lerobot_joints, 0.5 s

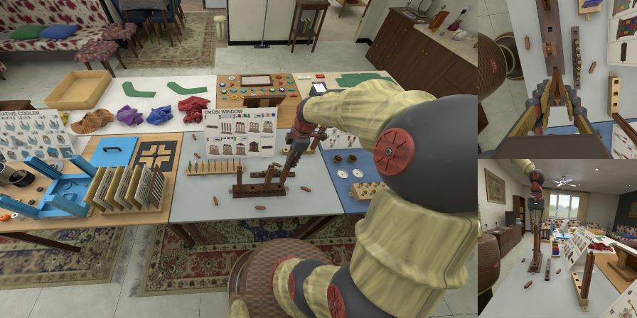R joints 3 -4 29 106 0 50 -93, 455 -24 270, 1 0 -100, 100 -1 1, 23. Torso joints 230. Base. Camera 1 194 915, 58 1 -81, 1 -100 0
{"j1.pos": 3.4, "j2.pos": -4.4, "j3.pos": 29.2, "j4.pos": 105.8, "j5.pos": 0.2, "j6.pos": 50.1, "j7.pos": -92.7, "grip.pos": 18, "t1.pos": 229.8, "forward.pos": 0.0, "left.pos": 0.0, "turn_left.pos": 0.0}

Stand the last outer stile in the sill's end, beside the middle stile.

{"j1.pos": 2.8, "j2.pos": -4.5, "j3.pos": 30.1, "j4.pos": 106.8, "j5.pos": 0.1, "j6.pos": 48.8, "j7.pos": -96.7, "grip.pos": 0, "t1.pos": 229.8, "forward.pos": 0.0, "left.pos": 0.2, "turn_left.pos": 0.0}
